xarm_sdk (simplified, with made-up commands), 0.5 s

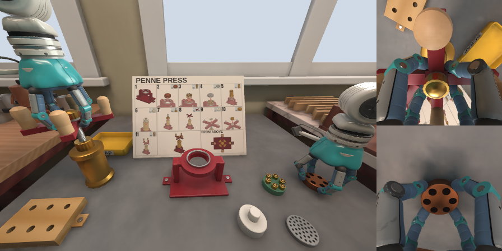R 397 -345 19, -1 -1 -100, -37 -93 1, 46, tips 0 -29 123, 31 0 123, 0 30 123, -29 0 123. L 423 257 181, 0 -1 -100, 22 97 -1, 29, tips 0 19 122, 23 0 122, 0 -23 122, -19 0 121. Base. Head 0 28. Camera 168 0 307, 88 0 -47, 0 -100 0
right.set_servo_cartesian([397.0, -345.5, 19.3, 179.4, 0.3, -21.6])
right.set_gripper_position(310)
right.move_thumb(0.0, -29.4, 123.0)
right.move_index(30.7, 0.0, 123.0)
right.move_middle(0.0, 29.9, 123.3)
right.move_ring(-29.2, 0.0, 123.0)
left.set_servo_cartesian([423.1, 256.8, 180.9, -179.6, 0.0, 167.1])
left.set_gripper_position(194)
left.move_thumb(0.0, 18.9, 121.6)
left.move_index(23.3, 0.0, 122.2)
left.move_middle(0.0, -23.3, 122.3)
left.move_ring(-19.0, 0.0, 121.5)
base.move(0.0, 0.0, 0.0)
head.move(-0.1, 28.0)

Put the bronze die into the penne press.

right.set_servo_cartesian([396.6, -345.5, 44.2, 179.5, 0.2, -21.6])
right.set_gripper_position(195)
right.move_thumb(0.0, 6.6, 100.0)
right.move_index(-16.3, 0.0, 87.0)
right.move_middle(0.0, -18.1, 85.3)
right.move_ring(17.9, 0.0, 86.0)
left.set_servo_cartesian([422.8, 256.8, 183.5, -179.6, 0.0, 167.1])
left.set_gripper_position(94)
left.move_thumb(2.0, -8.1, 103.5)
left.move_index(-23.7, -5.0, 72.2)
left.move_middle(5.0, 23.7, 71.3)
left.move_ring(18.0, -8.0, 91.5)
